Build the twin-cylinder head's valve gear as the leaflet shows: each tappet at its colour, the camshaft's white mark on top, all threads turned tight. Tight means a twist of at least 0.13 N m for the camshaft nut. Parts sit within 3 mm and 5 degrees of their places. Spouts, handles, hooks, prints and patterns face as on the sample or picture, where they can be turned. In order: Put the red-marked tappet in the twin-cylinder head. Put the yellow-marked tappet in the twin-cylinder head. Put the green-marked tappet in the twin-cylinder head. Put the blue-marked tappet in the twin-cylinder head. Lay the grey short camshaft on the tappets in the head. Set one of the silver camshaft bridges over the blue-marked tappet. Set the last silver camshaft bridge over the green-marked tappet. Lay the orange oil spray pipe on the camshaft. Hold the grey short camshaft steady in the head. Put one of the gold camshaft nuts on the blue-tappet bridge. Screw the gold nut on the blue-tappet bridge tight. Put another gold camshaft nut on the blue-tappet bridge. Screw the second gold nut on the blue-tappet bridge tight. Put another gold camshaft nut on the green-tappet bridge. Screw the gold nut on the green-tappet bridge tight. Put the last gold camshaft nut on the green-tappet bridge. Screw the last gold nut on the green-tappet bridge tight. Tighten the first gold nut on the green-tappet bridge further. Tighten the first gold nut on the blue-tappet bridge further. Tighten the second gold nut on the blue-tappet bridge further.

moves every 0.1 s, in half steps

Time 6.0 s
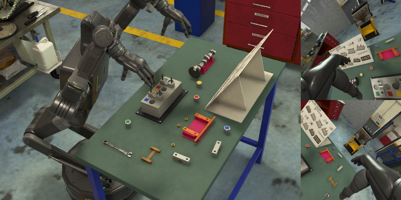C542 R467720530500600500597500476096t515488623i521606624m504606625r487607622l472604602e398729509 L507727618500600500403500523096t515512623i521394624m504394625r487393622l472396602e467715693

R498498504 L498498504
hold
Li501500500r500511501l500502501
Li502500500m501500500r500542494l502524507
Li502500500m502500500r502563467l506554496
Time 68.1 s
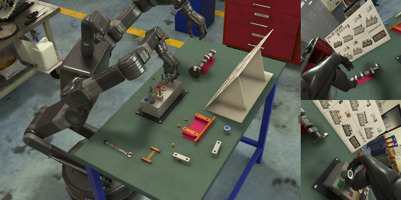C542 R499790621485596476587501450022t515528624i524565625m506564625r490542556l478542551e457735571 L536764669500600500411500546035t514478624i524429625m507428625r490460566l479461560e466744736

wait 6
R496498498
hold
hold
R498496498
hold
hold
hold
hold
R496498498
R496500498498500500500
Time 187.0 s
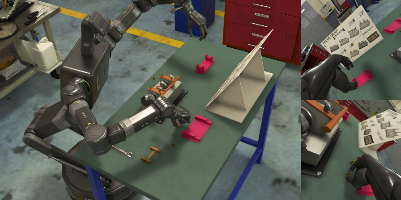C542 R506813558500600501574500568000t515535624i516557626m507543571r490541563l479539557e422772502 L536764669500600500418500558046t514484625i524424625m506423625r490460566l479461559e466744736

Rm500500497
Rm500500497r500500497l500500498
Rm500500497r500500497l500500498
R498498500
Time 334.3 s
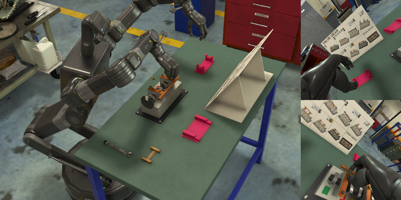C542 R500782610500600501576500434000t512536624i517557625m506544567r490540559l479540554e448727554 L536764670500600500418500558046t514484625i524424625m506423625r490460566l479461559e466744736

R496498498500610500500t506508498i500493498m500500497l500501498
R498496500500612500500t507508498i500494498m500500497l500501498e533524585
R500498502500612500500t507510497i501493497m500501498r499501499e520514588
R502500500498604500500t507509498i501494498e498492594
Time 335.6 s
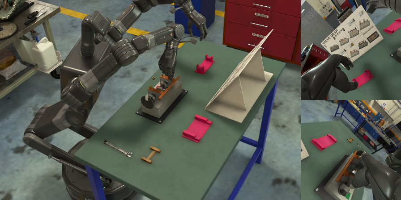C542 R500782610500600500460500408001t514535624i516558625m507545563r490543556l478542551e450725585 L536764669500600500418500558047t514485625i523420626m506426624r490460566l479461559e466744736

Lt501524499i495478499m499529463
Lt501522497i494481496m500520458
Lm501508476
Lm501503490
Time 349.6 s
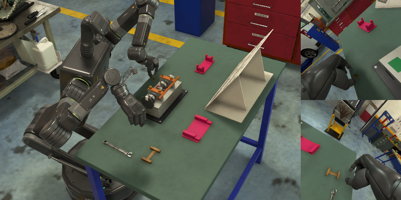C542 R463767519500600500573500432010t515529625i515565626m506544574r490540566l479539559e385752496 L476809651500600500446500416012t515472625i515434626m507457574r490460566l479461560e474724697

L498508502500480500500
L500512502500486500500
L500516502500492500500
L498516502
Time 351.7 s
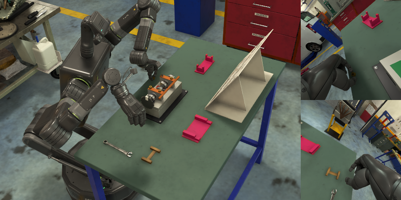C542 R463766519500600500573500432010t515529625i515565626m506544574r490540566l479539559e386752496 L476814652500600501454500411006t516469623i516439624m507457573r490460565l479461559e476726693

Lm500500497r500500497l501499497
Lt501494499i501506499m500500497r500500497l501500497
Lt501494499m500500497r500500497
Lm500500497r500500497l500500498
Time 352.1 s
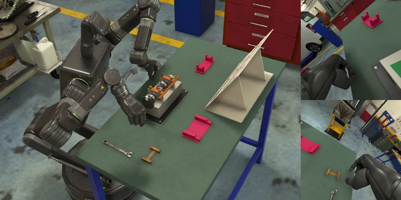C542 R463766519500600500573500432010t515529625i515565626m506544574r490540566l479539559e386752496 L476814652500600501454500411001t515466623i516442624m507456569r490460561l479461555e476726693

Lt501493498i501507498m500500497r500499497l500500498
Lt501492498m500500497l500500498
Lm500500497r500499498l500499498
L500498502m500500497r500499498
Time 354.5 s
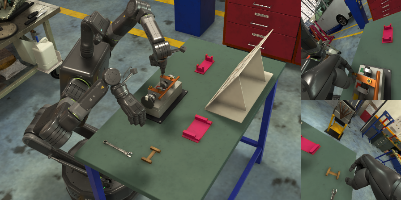C542 R463766519500600500573500432010t515529625i515565626m506544574r490540566l479539559e386752496 L489778617500600501520501402002t515465623i516443624m507454562r490457556l478459551e464716661

L498500502
hold
hold
hold
hold
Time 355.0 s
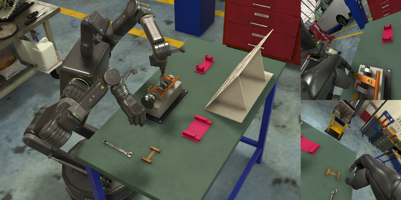C542 R463767519500600500573500432010t515529625i515565626m506544574r490540566l479539559e385752496 L489778617500600501520501402002t515465623i516443624m507454562r490457556l478459551e464716661

L498500502
hold
L496502504
L498502504
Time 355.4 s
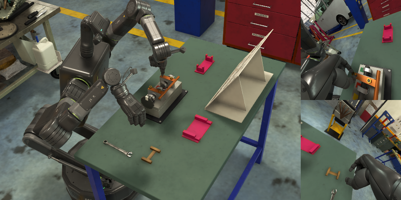C542 R463767519500600500573500432010t515529625i515565626m506544574r490540566l479539559e385752496 L489779617500600501520501402002t515465623i516443624m507454562r490457556l478459551e464716661

L498504502
L498506502e497500492
L498506502e497500492
L500504504e499500494
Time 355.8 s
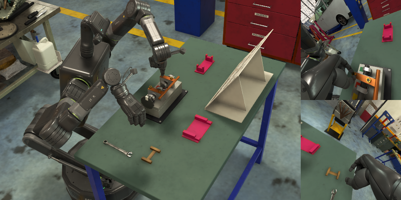C542 R463767519500600500573500432010t515529625i515565626m506544574r490540566l479539559e385752496 L489780617500600501520501402002t515465623i516443624m507454562r490457556l478459551e464716661

L500502504
hold
hold
L500500502t502490497
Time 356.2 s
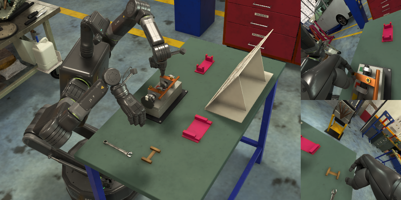C542 R463767519500600500573500432010t515529625i515565626m506544574r490540566l479539559e385752496 L489781617500600501520501402002t515465623i516443624m507454562r490457556l478459551e464716661

L502502502t502489497i501509497
L502502502500510500500e508506503
L500502502498522500500e517512514
L500502504498546500500t503489497i502511497e520512522
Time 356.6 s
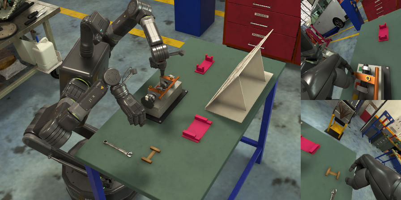C542 R463767519500600500573500432010t515529625i515565626m506544574r490540566l479539559e386752496 L489781617500600500509500400001t515464623i516442624m507454562r490457556l478459551e465717662

L502500504500572500500e519508530
L502500504500596500500
L500500504500610500500
L500500504500618500500e506492569
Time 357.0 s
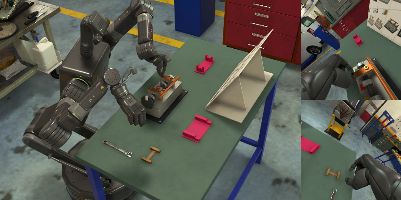C542 R463766519500600500573500432010t515529625i515565626m506544574r490540566l479539559e386752496 L489781617500600500442500419001t516465624i516443625m507455562r490457556l478459551e468717671

L500500502498620500500
L500500502498618500500e516512594
L500500502500620500500
L500500500500618500500e525542607
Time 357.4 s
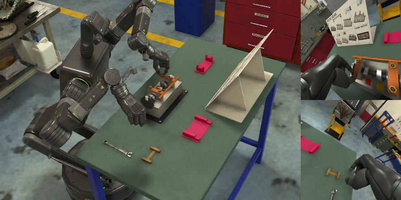C542 R463767519500600500573500432010t515529625i515565626m506544574r490540566l479539559e386752496 L489781617500600501400500492001t516465624i516442625m507455562r490457556l478459551e471720691

L500502500498618500500
L498500502498616500500e523570604
L498500502500614500500
L498502500500610500500
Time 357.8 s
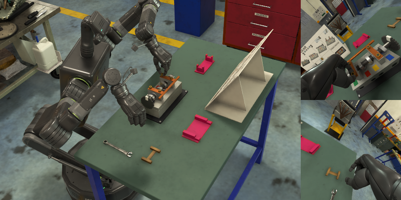C542 R463767519500600500573500432010t515529625i515565626m506544574r490540566l479539559e385753496 L490781617500600501427499569001t516464624i516442625m507455562r490457556l478459551e476733711

L498500500498606502500
Re502500500 L496500500498604502500e543610516
L496500502498606502500e556636483
L498502502500610502500e550618456
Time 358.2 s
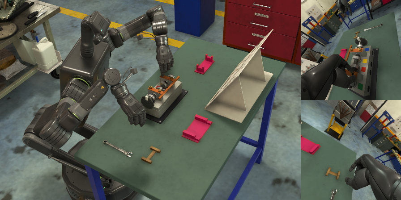C542 R463767519500600500573500432010t515529625i515565626m506544574r490540566l479539559e386753496 L490781617500600500495500600001t516464624i516442625m507455562r490457556l478459551e485756715

L498502502500614502500
L496500502500610500500
L496500504500594500500t500489496i502512495
L496500504502570502500e513502445
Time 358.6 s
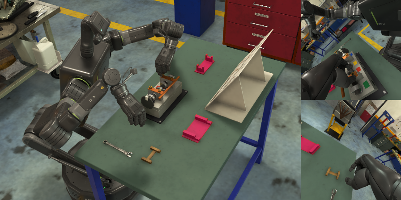C542 R463767519500600500573500432010t515529625i515565626m506544574r490540566l479539559e385753496 L490781617500600499563500578001t516464624i516442625m507455562r490457556l478459551e491767702

L498500504502536502500
hold
hold
hold
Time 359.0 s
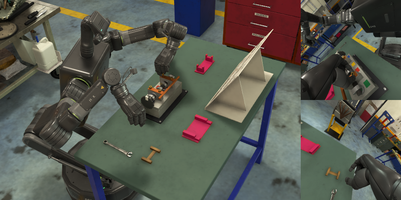C542 R463766519500600500573500432010t515529625i515565626m506544574r490540566l479539559e385752496 L489781617500600500570500571001t515464623i516442625m507455562r490457556l478459551e492766699

L498498504500486500500t502494498i501507498
L498498504500466500500t500499500i500501500e494492528
L498498504500436498500t500501500i500499500
L498498504500410500500t501502500i500499500e478474566
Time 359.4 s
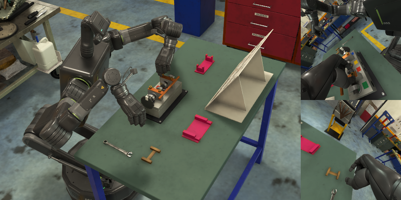C542 R463767519500600500573500432010t515529625i515565626m506544574r490540566l479539559e385752496 L489781617500600500543499590003t514466624i516440625m507455562r490457556l478459551e490765705

L498498504500398500500t501502500i500498500
L500498502500394500500t501502500
L500498502498392500500i500500499
L498498502498394500500e477436512
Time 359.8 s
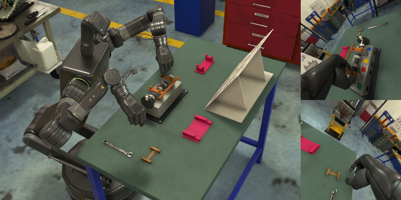C542 R463767519500600500573500432010t515529625i515565626m506544574r490540566l479539559e385753496 L489782617500600500468500595006t515468624i516439625m507455562r490457556l478459551e485756715

L496496502498394500500t500502500i499499500m500501505r500500503l501502502
L496496502500394500500m500502506l501502503
L498498502500388500500m500501505r500500503
L500498500500386500500
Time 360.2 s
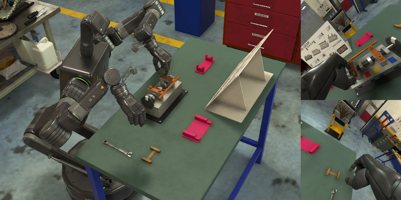C542 R463767519500600500573500432010t515529625i515565626m506544574r490540566l479539559e385752496 L489781617500600500410500544007t515469624i515437625m507456568r490457559l479461554e482742709

L498498500500386498500i500499500m499500502r500500502l500500502e488430403
L496498502500386500500m499501503r500503504e467416397
L496498502502384500500t500501501m500501504e445402397
L498496502502384500500r500501502l500500502e435412398
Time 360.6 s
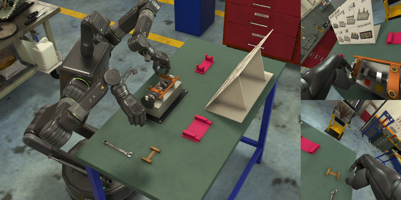C542 R463766519500600500573500432010t515529625i515565626m506544574r490540566l479539559e385752496 L489782617500600500407500463008t515470624i515436625m507457571r490460563l478461556e476725688

L498496502500384500500m500500502r500500502
L500500502500386500500m500499502r500500502e466476411
L500500502500388500500r500500502l500500502e469484419
L498496502500386498500r500500502e474492427
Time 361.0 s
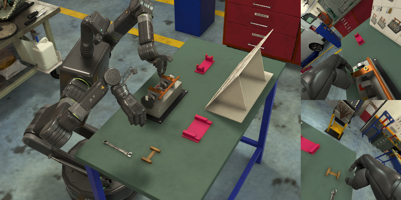C542 R463766519500600500573500432010t515529625i515565626m506544574r490540566l479539559e386752496 L489781617500600500466500406009t515470625i515436625m507456573r490459565l478461558e467717670

L496496502500396500500
L498498502500414500500l501500501e493508461
L500500504500442500500l501500501e483496470
L498498504500474500500
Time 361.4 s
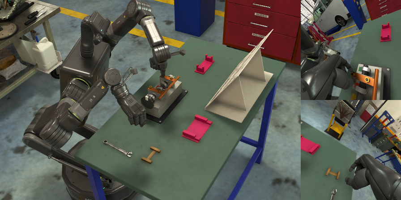C542 R463767519500600500573500432010t515529625i515565626m506544574r490540566l479539559e386752496 L489781617500600500520500402009t515470625i515436625m507456574r490459566l479461559e465717661

hold
hold
L500500502t500499500i499499500
L500500502500504500500t500494500i500504500
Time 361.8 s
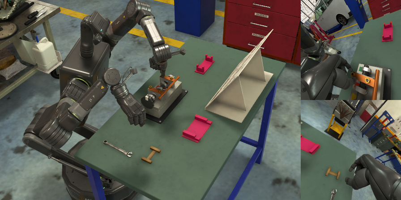C542 R463766519500600500573500432010t515529625i515565626m506544574r490540566l479539559e386752496 L489781617500600500520500402009t515470625i515436625m507456574r490459566l479461559e464717661

Li500504500
L498498502500506500500e506504503
L498498502498510500500t500498499e511508507
L500500504498520500500t501494498i501505499m500500499r500500498l500500499e515510511
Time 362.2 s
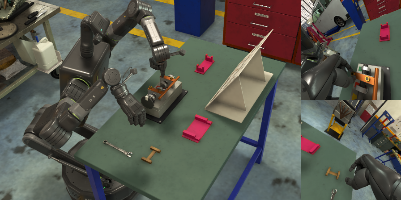C542 R463767519500600500573500432010t515529625i515565626m506544574r490540566l479539559e386752496 L489782617500600500514500401002t515465624i516440625m507456574r490459566l479461559e465717661

L500498504500532500500t501489496i502510497m500500497r500500497l500500497
L498496504500552500500t501486496i502512496
L498498504500572500500m500500497r500500497l501499497
L498498504500594500500t502486496i502511496m500500497r500500497l501499498
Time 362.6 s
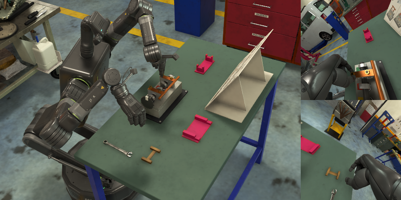C542 R463767519500600501573500432010t515529625i515565626m506544574r490540566l479539559e386752496 L489782617500600500471500404000t515464624i516442625m507456570r490459562l479460556e466717666

L500498504500608500500m500500497l501499498e501486558
L500498504500614500500m500500497r500500497l500500498e514498575
L500498504498614500500t501488496i501510497m500500497l500500498
L500498504498614500500m500500497r500500497l500500498
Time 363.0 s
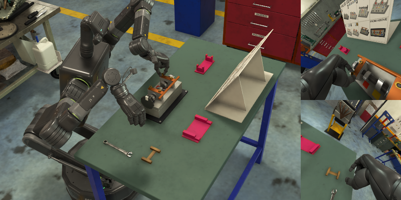C542 R463766519500600501573500432010t515529625i515565626m506544574r490540566l479539559e386752496 L489782617500600500410500457000t516464624i516441625m507456566r490459559l479460553e469716681

L500498502500614500500t501489496i501509497m500500497r500499497l500499498e523530602
L500498502500614500500t501490497i501508497m500500497
L500498502500614500500t501491497i501507497m500499498l500499499e525558607
L500498502498614500500t501492498i501506498r499499499l500499499
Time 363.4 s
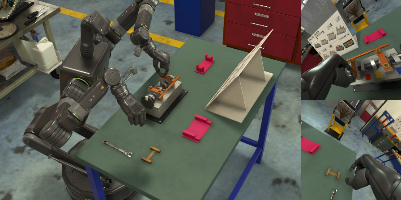C542 R463766519500600500573500432010t515529625i515565626m506544574r490540566l479539559e386752496 L489782617500600501408500538001t516464624i516441625m507455563r490458557l478459551e474725703

L500498502498612500500t500490497i501508497e521576586
L500498502498606502500t501487496i502511496r499499499
L500498500500602500500i502512496r500499499e529584541
Re502500500 L500498500500602500500e545612510
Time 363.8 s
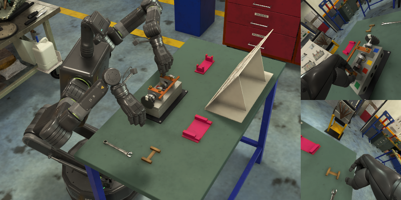C542 R463766519500600500573500432010t515529625i515565626m506544574r490540566l479539559e386753496 L489782617501600501461500592001t515464624i516441625m507455563r490457556l478458551e479742717

L500498502500606502500t501487495e552620484
L500498502500610502500
L498498500500614502500t501488496i502511497
L498498500500608502500
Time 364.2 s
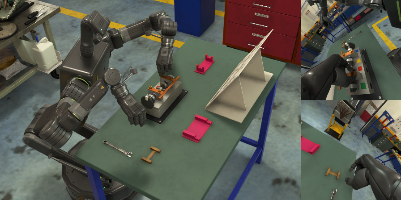C542 R463767519500600500573500432010t515529625i515565626m506544574r490540566l479539559e385753496 L490782617500600500538500592000t516463624i516441625m507455563r490457556l478458551e488761710

L498498500500594502500
L496498502500564500500t500490497i501510497
L496498502500530500500t500492497i500508497
Lt500493498i500506498
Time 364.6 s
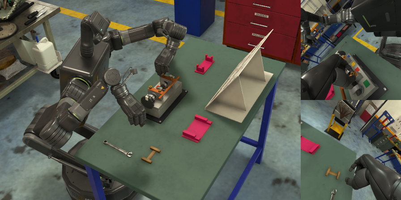C542 R463767519500600500573500432010t515529625i515565626m506544574r490540566l479539559e385753496 L489782617500600499570501572001t516464624i516441625m507455563r490457556l478458551e491765700

L498498502502502500500t500494498i501505498r500500501l500500501
Lt500493498m500500501
Li501506498
L498496502500492500500t500496499i500503499
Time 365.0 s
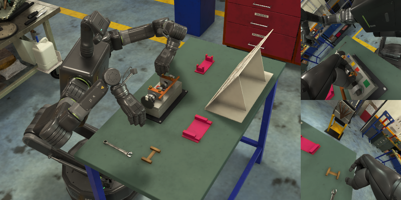C542 R463767519500600500573500432010t515529625i515565626m506544574r490540566l479539559e385753496 L489782617500600500570500572001t515464624i516441625m507455564r490457557l478458552e491765699

L498496502500478500500t499500500i499500500m500500499r500500499l500500499e494490522
L498496504500454500500t500501500i500499500
L498496504500424500500t500501500i500498500
L498498504500404500500t501502500i500497500
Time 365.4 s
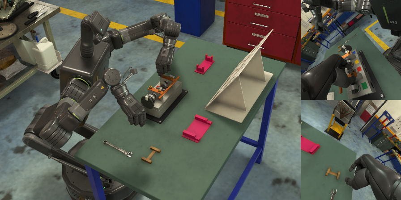C542 R463767519500600501573500432010t515529625i515565626m506544574r490540566l479539559e385753496 L489782617500600501534499594004t515466625i516439625m507455563r490457556l478458551e489763707

L498498504500396498500t501503500i500497500e471458562
L498498502498392498500
L498498502498394500500t500502500m500500501r500500501l501500501
L498498502498396502500m500501505r500500503l500500503
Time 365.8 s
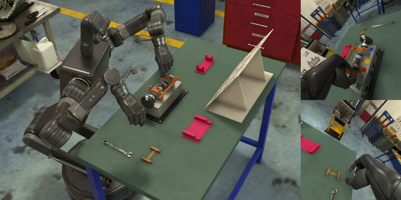C542 R463766519500600500573500432010t515529625i515565626m506544574r490540566l479539559e385753496 L489782617500600500460500592008t516469625i516437625m507455563r490457557l478458551e483753716

L500498502500392500500t499501500i499500500m499501506r500501504l500501503e484428471
L498498500500390500500i499500500m499501504r500502507l501502506
L498496500500388500500m500502504l501501503
L498496502500386500500t500501500m500502504r500499503e486424408
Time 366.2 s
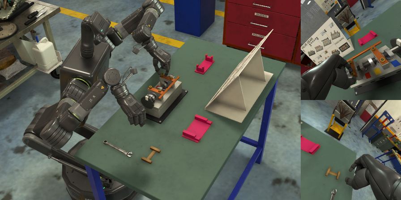C542 R463766519500600500573500432010t515529625i515565626m506544574r490540566l479539559e386753496 L489782617500600500406500535008t515470625i515436625m507458570r490459564l478460556e481738707

L498498502500384500500r500500502l500500502
L496498502500384500500m500500502r500500502e471432393
L498500502502384500500e449420393
L498496502502384500500m500499501r500501501e451438399
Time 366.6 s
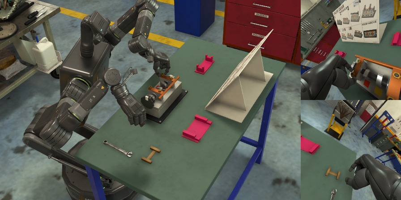C542 R463767519500600500573500432010t515529625i515565626m506544574r490540566l479539559e386753496 L489782617500600500412500453008t515470625i515436625m507458572r490459566l478460558e474722686

L498496502500384500500m500499501l500501501e456460406
L498500502500386500500e465480415
L500498502500388500500m500499501e465484421
L498498502500390500500l501500501
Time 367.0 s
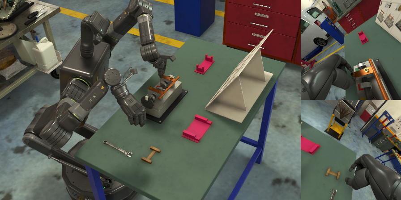C542 R463767519500600500573500432010t515529625i515565626m506544574r490540566l479539559e386753496 L489782617500600500476500403008t515470625i515436625m507457573r490460566l478461559e466716668

L498496502500406500500m499499501
L498500504500426500500e491504465
L500500504500458500500
hold
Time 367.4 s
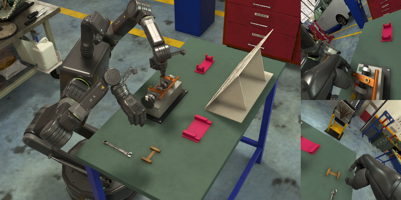C542 R463767519500600500573500432010t515529625i515565626m506544574r490540566l479539559e386752496 L489782617500600500521500402009t515470625i515436625m506457574r490460566l479461560e464717661

Le497498494
hold
L498498502
Lt500496500i500503500
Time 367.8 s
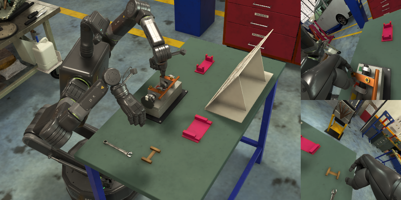C542 R463767519500600500573500432010t515529625i515565626m506544574r490540566l479539559e386752496 L489782617500600500520500402009t515470625i515436625m506457574r490460566l479461560e464716660

L498498502500502500500t500494500i500504500
L498498502500504500500i500504500e506506503
L498498504500508500500t500497499i500503499e510508505
L498498504500510500500t501493498i501507498m500500498r500499498l500500498e511508507
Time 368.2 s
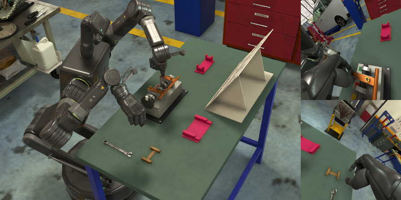C542 R463767519500600500573500432010t515529625i515565626m506544574r490540566l479539559e386753496 L489782617500600500516500401003t515466625i516441625m506457574r490460566l479461560e465717661

L498498504500520500500t501487496i502512496m500500497r500500497e513508509
L498498502500534500500t501486495i502512496r500500497l501500497e513508511
L500498502500554500500t501486495i502512496m500500497r500500497e499494516
L500498504498574500500m500500497r500500497l501500498
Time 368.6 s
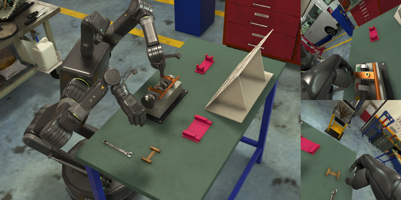C542 R463767519500600500573500432010t515529625i515565626m506544574r490540566l479539559e386753496 L489782617500600500485500401000t515464624i516442625m506456570r490460562l479461557e466718664

L498498504498594500500m500500497r500500497l500500498
L500498504500608500500m500500497r500500497l500500498
L500498504500614500500
L500498504500614500500m500500497r500499497l500499498
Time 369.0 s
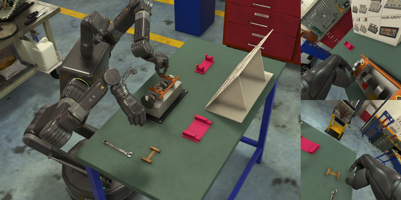C542 R463767519500600501573500432010t515529625i515565626m506544574r490540566l479539559e386752496 L489782617500600500419500441000t515464624i516442625m506456567r491460559l479460554e467716677

L500498502498614500500
L500498502498614500500m500500497l500499498e523532604
L498498502500616500500
L498498502500616500500m500499498r499499499l500499498
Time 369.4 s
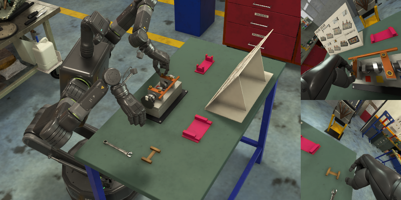C542 R463767519500600500573500432010t515529625i515565626m506544574r490540566l479539559e386753496 L489782617500600500402500521000t515464624i516442625m506456564r491459557l479459552e472722698

L498498502500612500500e524570596
L498498502498610500500
L498498502500606500500t502487496r500498499
L500498502500604500500
